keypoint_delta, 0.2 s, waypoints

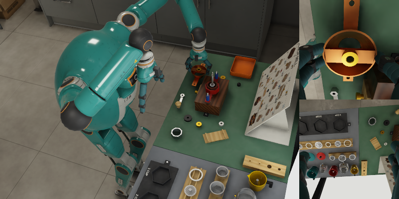R -105 881 795, 1 100 0, 40 0 92, 126, tips 0 -75 146, 12 74 147, -12 74 147. L 97 1295 1301, -2 100 0, 92 2 -40, 74, tips 0 49 145, 12 -43 144, -12 -43 144. Base. Camera 1352, -9 75 65, 99 12 0

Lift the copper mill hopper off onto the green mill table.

R500500500 L500518502486500506512500494t500482499i500515498m500514498 B500500500
